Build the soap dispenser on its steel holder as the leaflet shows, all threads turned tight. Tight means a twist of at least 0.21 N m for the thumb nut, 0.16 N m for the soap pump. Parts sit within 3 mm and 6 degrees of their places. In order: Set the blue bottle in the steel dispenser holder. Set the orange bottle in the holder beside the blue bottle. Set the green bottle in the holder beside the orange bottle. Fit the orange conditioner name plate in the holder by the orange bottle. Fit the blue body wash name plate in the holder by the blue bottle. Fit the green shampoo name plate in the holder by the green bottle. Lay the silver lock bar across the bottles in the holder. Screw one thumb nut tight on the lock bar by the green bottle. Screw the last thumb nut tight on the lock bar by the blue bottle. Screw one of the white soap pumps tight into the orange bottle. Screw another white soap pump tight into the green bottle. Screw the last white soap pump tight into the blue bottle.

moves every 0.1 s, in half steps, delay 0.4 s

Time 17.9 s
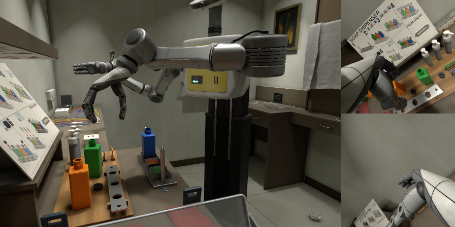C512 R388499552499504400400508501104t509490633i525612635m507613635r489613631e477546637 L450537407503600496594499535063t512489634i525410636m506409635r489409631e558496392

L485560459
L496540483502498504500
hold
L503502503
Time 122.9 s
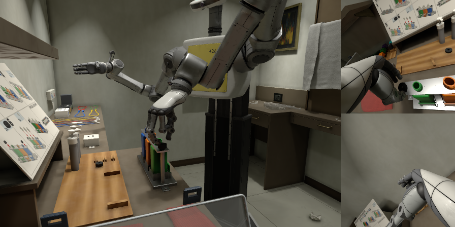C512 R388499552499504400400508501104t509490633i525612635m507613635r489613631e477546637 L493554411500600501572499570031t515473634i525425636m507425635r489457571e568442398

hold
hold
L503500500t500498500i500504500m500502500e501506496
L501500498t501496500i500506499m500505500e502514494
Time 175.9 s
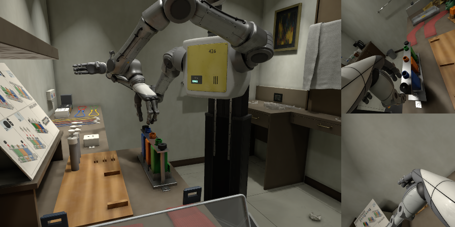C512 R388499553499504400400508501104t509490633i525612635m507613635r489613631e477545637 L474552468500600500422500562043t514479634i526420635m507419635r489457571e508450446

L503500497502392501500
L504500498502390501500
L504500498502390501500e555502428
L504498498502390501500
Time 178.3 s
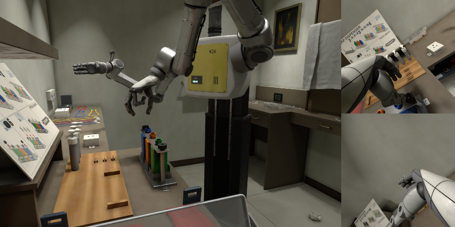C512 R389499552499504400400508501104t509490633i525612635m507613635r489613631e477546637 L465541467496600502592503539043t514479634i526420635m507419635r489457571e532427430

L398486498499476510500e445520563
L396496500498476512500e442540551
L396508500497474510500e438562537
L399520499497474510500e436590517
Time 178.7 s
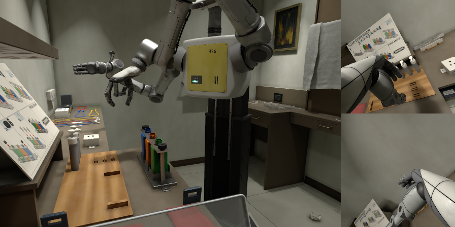C512 R388499553499504400400508501104t509490633i525612635m507613635r489613631e477546637 L447534467492600501584506553043t514479634i526420635m507419635r489457571e527425439

L404534496497476510500e437616497
L416550495497476510500e441636490
L440556494498478509500e454630490
L464554496498484509500e467604499
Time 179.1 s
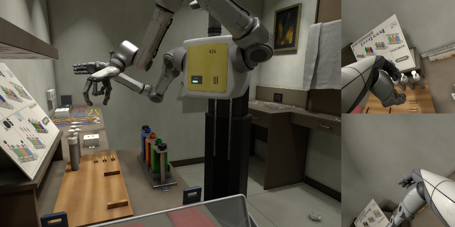C512 R388499553499504400400508501104t509490633i525612635m507613635r489613631e477546637 L425534467486599499573511567043t514479634i526420635m507419635r489457571e516432449

L486534498498492506500e483558504
Le492526504
hold
L504498498499500502500
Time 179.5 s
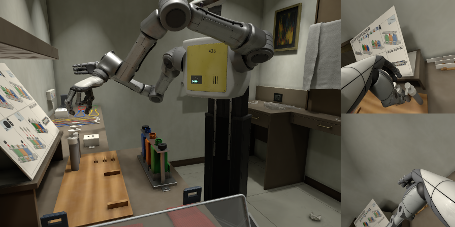C512 R388499552499504400400508501104t509490633i525612635m507613635r489613631e477545637 L408546466482598495560515579043t514479634i526420635m507419635r489457571e503460448

L503502497
L500516497
L495534496
L494548495e490562497
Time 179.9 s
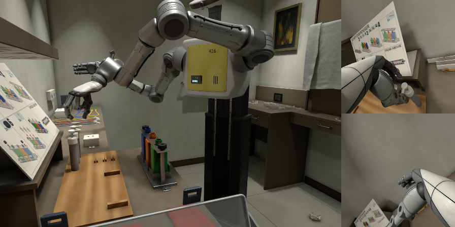C512 R389499553499504400400508501104t509490633i525612635m507613635r489613631e477545637 L407547466480598494558517579043t514479634i526420635m507419635r489457571e502462448

L492552494e493584486
L495546496e495584488
L497536497e498566493
L498518499e498540499
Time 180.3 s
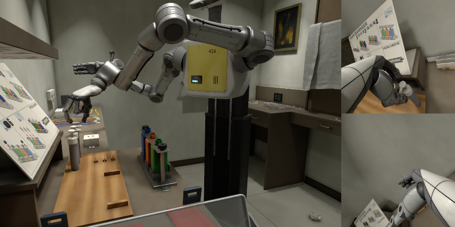C512 R388499553499504400400508501104t509490633i525612635m507613635r489613631e477545637 L406552465481598493559517579043t514479634i526420635m507419635r489457571e502466448

Le499518502
hold
hold
Lt500497500i500501500m500502500
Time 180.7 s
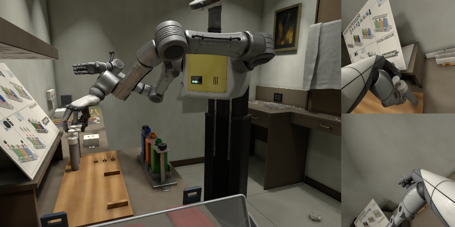C512 R388499552499504400400508501104t509490633i525612635m507613635r489613631e477546638 L404562464481598494558517579043t514479634i526420635m507419635r489457571e501482445

Lt501494500i500505500m500506500
Lt501491500i500508500m500509500
Lt502490500i500510500m500510500
Lt501496500i500504500m500506500
Lt500502500i500502500m500504500
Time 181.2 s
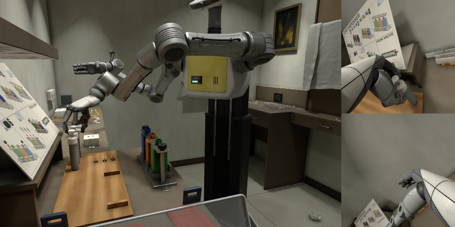C512 R388499553499504400400508501104t509490633i525612635m507613635r489613631e477546637 L404561464480598494558517579043t514479634i526420635m507420635r489457571e501482445

Lt500493498i499503499m500503498r500500499
Lt501484496i499506498m500506497r500500497
Lt501484496m500504498
Lt501485496i499506498m500505498r500500497
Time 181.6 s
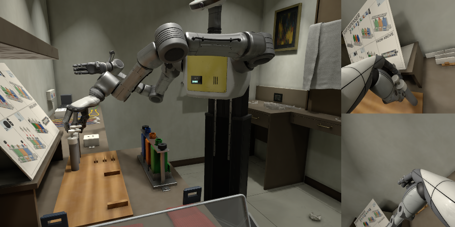C512 R388499553499504400400508501104t509490633i525612635m507613635r489613631e477546637 L404561464480598494558517579026t515471635i526428636m507429636r489457571e501482445

Lt501486496r500500497
Lt501487497i499507499r500500497
Lt501487497r500500497
Lt501487497r500499497
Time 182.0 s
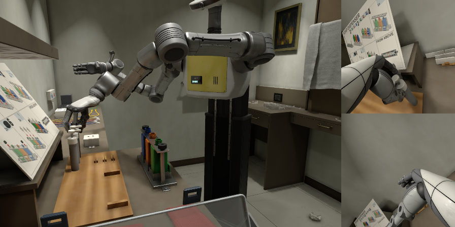C512 R388499553499504400400508501104t509490633i525612635m507613635r489613631e477546637 L404561464480598494558517579024t515470634i526429635m507431635r489457568e501482445

Lt501486496r500499497e497490510
Lt501486496r500499497e493474520
L503494500t501486496r500499498e492468525
L503474500t501486496e498484506
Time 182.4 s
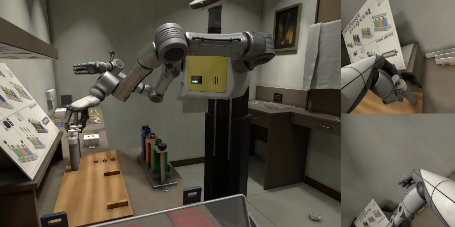C512 R388499553499504400400508501104t509490633i525612635m507613635r489613631e477546637 L404561464480598494558517579024t515470634i526429635m507431635r489456564e501482445

L503446500t501487497r500498499e506496484
L503416500t501487497i499507498e511474481
L506396499t501485496i499508498m499506498e510446491
L507382501t501483495i499509497m499507498e512432495
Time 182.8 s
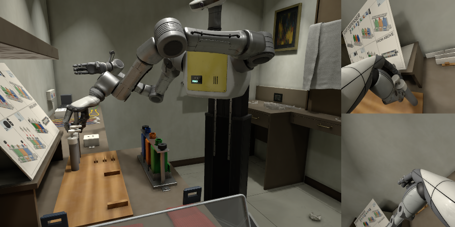C512 R388499553499504400400508501104t509490633i525612635m507613635r489613631e477546637 L404560464480598493558517579024t515470634i526429636m507431635r489455561e501477447

L514384499t501482494e516430493
L540398489t501481494i498510497m500507497e529428475
L568414478500498500500t501481494m500507497e546428455
L592432470t501482495e557436441
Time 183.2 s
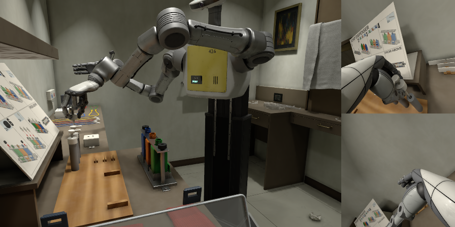C512 R388499552499504400400508501104t509490633i525612635m507613635r489613631e477546637 L405540464480598493558517579023t515470634i526429635m506431635r489453560e504467443

L603448466t501482495e564444436
L610462464t501482494e567454436
L612470466t501481494e571456440
L615480465t501481494e574464442
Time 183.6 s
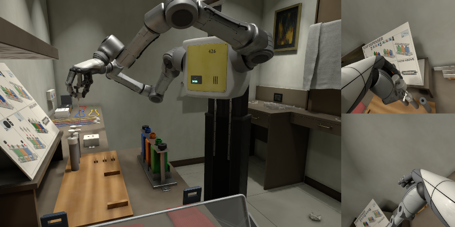C512 R388499552499504400400508501104t509490633i525612635m507613635r489613631e477546637 L416522460479598493558518580023t515469634i526429635m506431635r489453560e513452434

L616486464t500482495e576472443
L616494464t500482495e577480445
L616500464t500482495e578486447
L614510463t500481494e578494450
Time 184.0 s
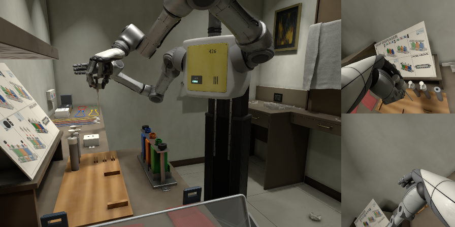C512 R388499553499504400400508501104t509490633i525612635m507613635r489613631e477546637 L439515453479597493558518580023t515469634i526429635m506431635r489453560e529442421

L609514466t500481494e576498456
L577516476t500481495
L543512486500498497500t500482495
L521512494t500482495
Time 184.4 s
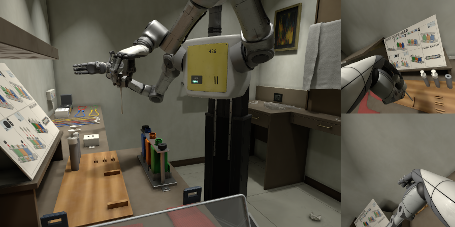C512 R389499553499504400400508501104t509490633i525612635m507613635r489613631e477546637 L462515446479598493558518580023t515469634i525429635m506431635r489453560e546439409

L518510497t500481494
L521510497t500481494
L524508494t500482494
L522508492t499482494e511498496
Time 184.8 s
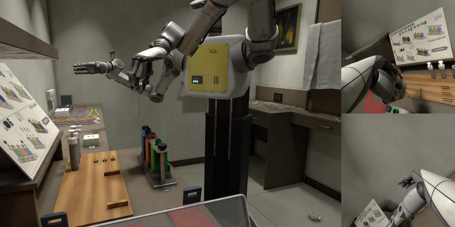C512 R389499553499504400400508501104t509490633i525612635m507613635r489613631e477546637 L473517443480598493557518580023t515469634i525429635m506431635r489453560e553440405

L521506494t499482495e510492501
L511512512502504501500t499482495e493448533
L505520522502506501500t499482495e472370602
L517510501500502500500t499481494e474320666
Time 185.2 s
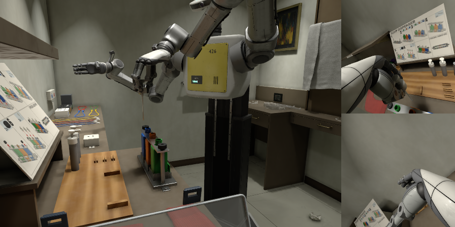C512 R389499552499504400400508501104t509490633i525612635m507613635r489613631e477546637 L477520441480598493557517580023t515469634i525429635m506431635r489453560e556441403

L532508477498494499500t499481494m500506498e476338688
L539526472t499481494e460406657
L531536479t499482494e456466596
Lt499482495
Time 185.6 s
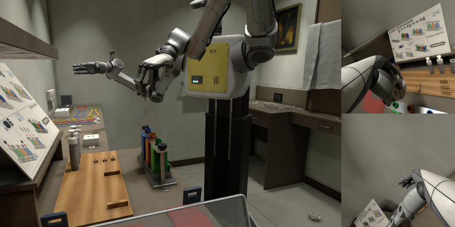C512 R388499552499504400400508501104t509490633i525612635m507613635r489613631e477546637 L478523443479598494559517579023t515469634i525429635m506431635r489453560e552419422

Lt499482495
Lt499482495
L505498504t499482495
Lt498482494
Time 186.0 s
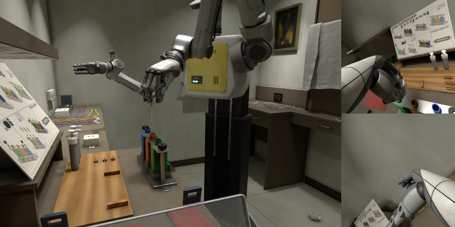C512 R388499553499504400400508501104t509490633i525612635m507613635r489613631e476546637 L483528440480598493557518580023t515469634i525429635m506431635r489453560e547407442

Lt498482494
L503500500t498482494
Lt498482495
L503500503t498482495
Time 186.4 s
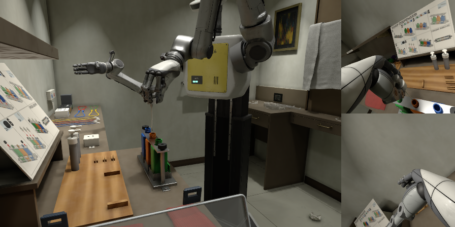C512 R389499553499504400400508501104t509490633i525612635m507613635r489613631e476546637 L484528439480598493557517580023t515469634i525429635m506431635r489453560e546407443

Lt498482495
Lt498482495
L503500500500498500500t498482494
L503508500500494500500t498482494e485510496
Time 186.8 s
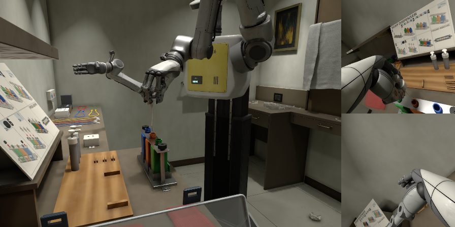C512 R388499552499504400400508501104t509490633i525612635m507613635r489613631e476546637 L483528439480598493557517580023t515469634i525429635m506431635r489453560e546407443

L503522500500492500500t498482494e477524484
L503542500500492500500t498482495e467546462
L503560500t497482495e462570437
L504570498t497482495e461592418
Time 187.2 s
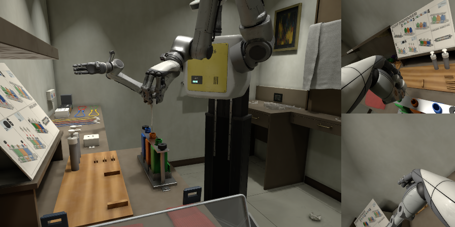C512 R388499553499504400400508501104t509490633i525612635m507613635r489613631e476546637 L483529440480598493556517581023t515469634i525429635m506431635r489453560e545407443

L507574498t497482495e467602415
L506566499t497482494e476596428
L506550499t497482494e485578446
L504526501t497482494e493544471
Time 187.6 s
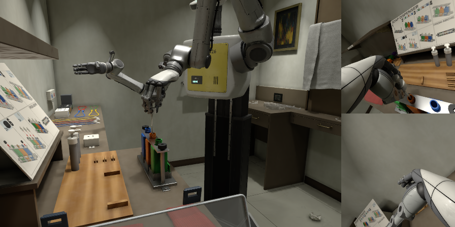C512 R388499553499504400400508501104t509490633i525612635m507613635r489613631e476546637 L483540439481598492553517583023t515469634i525429635m506431635r489453560e538421431

Lt497482495e498516490
Lt497482495
Lt497482495
Lt497482494
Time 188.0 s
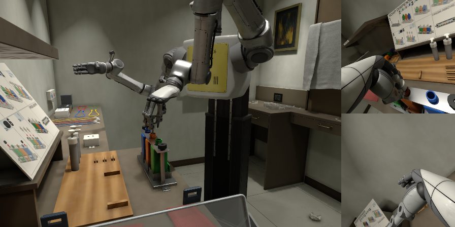C512 R388499552499504400400508501104t509490633i525612635m507613635r489613631e477546637 L484551439481598492553517583023t515469634i525429635m506431635r489453560e534436420

Lt497482494
L503498497t497482494
Lt496482495
Lt496482495
Lt496482495
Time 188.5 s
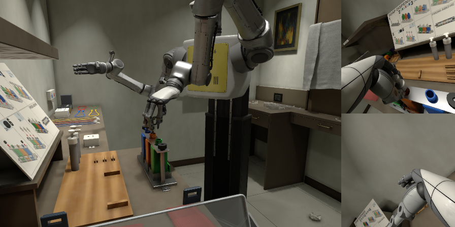C512 R388499553499504400400508501104t509490633i525612635m507613635r489613631e477546637 L484551439481598492553517583023t515469634i525429635m506431635r489453560e534437419

Lt496482494
Lt496482494
L502504501t496482494
L502510504500498500500t496482495e492522491
L502516504t496482495e493532484
L502518501t496482495e497536479
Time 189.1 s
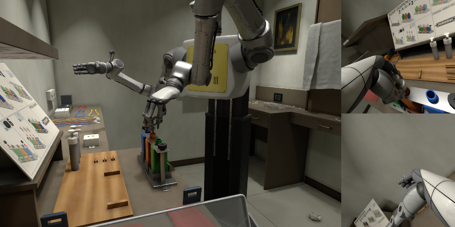C512 R388499553499504400400508501104t509490633i525612635m507613635r489613631e477546637 L484551439481598492553517583023t515469634i525429635m506431635r489453560e535437419

L503514500t496482494e497528485
Lt496482494e499514492
Lt496482494
Lt495482495i499511497
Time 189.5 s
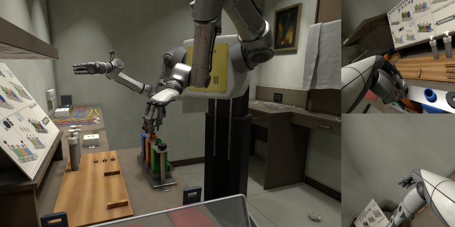C512 R388499553499504400400508501104t509490633i525612635m507613635r489613631e477546637 L484554439481598492552517584023t515469634i525429635m506431635r489453560e534442416

Lt495482495
L504504501t497471490i498516495m500511496
L504508501t498467487i497518494m500513495e501518490
L503510500t498467487i497519494m500514495e504526483
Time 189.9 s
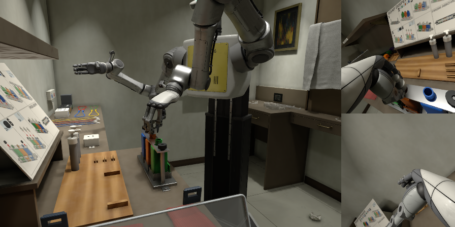C512 R389499553499504400400508501104t509490633i525612635m507613635r489613631e477546637 L484555440481598492552517584023t515469634i526429635m506431635r489453560e534443415

L503510500t498468487e505528481
L503510500t498469488m499513495e503524484
Lt497471489i496518494
Lt497472490i497517494m499512496
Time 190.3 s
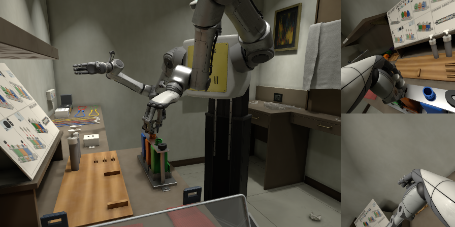C512 R389499553499504400400508501104t509490633i525612635m507613635r489613631e477546637 L484555440481598492552517584021t516468633i527429635m507432635r489453560e535445413

L503510500t497474491m500511497
Lt496475491i497516495m500510497
L503506500t496476491
L503498500t496476492e506508492
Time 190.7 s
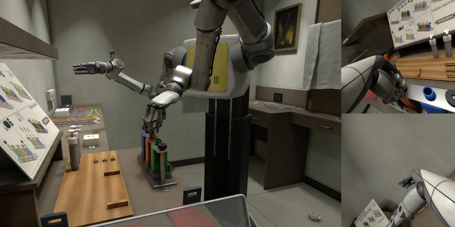C512 R389499553499504400400508501104t509490633i525612635m507613635r489613631e477546637 L484555440481598492552517584021t516468634i526429635m507432635r489453560e535448412

L504492498506500502500t496476492e529518472
L507490495514500509500t496474491e554534448
L509490492514500512500t496478493i498513496m500508498e554534451
Lt495481494i498511497m500506498e529520475
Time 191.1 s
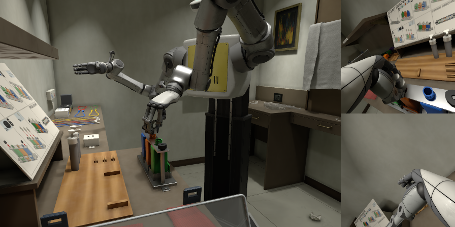C512 R388499553499504400400508501104t509490633i525612635m507613635r489613631e477546637 L484555440481598492552517584022t516468633i526429635m507432635r489453560e536448411

Lt495483495i498510497m500505498
Lt495484495
Lt494484495m500505498
Lt495484495
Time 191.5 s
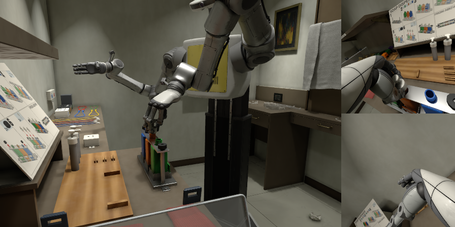C512 R389499552499504400400508501104t509490633i525612635m507613635r489613631e477546637 L485554439476597499551513585022t515469634i526430635m507432636r489453560e545453403

L504500498500502500500t495483495
L503500500497510497500t495482495m500506498e509512489
L500498500492520494500t495482495i498511497e518520481
L500500500491524492500t495482495e524526478
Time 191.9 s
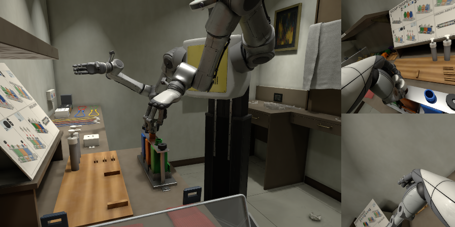C512 R388499553499504400400508501104t509490633i525612635m507613635r489613631e477546637 L484553439476597499551514585022t515469634i526429635m507432635r489453560e545453403

L501500498492522494500t495482494e524524481
L503500500495514496500t495482495
L503498500t495482495
Lt495482495i498510497
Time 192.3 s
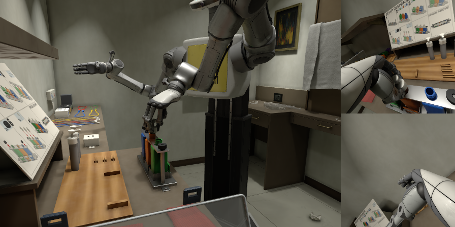C512 R388499553499504400400508501104t509490633i525612635m507613635r489613631e477546637 L484554439479598497561515578022t515469634i526430635m507432635r489453560e548456400

Lt495482495
Lt495483495
L503502500t495483495e504516495
L503506500t494483495m500505498e505526491
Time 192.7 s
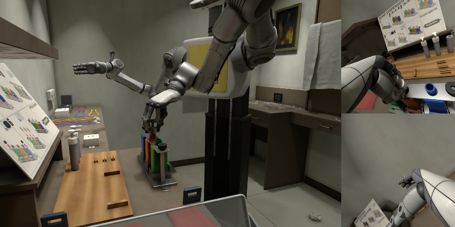C512 R389499553499504400400508501104t509490633i525612635m507613635r489613631e477546637 L484554439481598497566515573022t515469634i526430635m507432635r489453560e550458398

L503508500t494483495e506532489
L503506500t494483495e504526493
L504504501t494483495e503520497
Lt494483495e500508500
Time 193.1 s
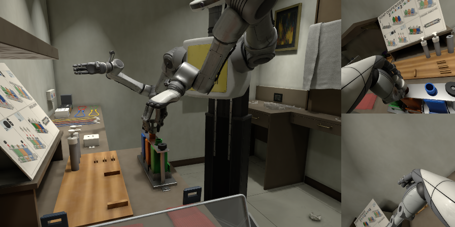C512 R388499553499504400400508501104t509490633i525612635m507613635r489613631e477546637 L484555439481598497566515573022t515469634i526430635m507432635r489453560e551461397

Lt494483495
Lt494483495
Lt494483495
Lt494483495
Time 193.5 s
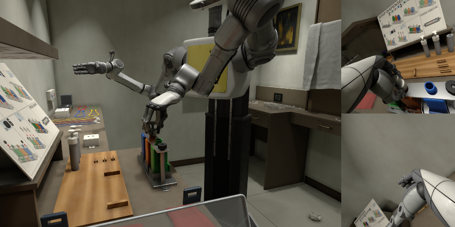C512 R388499552499504400400508501104t509490633i525612635m507613635r489613631e477546637 L484555439481598497566515573022t515469634i526430635m507432635r489453560e552464396

L503500500t494483495
L503504500t494483495
L503504500t494483495
L502504501t494483495
L503500500500510500500t494483495
L503500500500524500500t494483495
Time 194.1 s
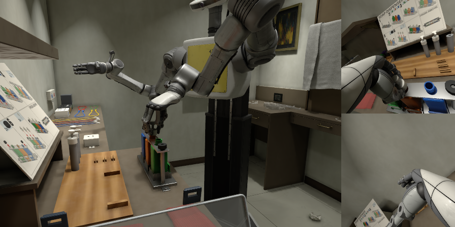C512 R388499553499504400400508501104t509490633i525612635m507613635r489613631e477546637 L484556439481598497566515573022t515469634i526430635m507432635r489453560e552465396

L504498498499536502500t494483495m500506498e540490486
L503498497499540502500t494481494i498512497m500507497
L501498498500542500500t495479493i498513496m500508497
L501500498502542501500t495476491i498515495m500510496
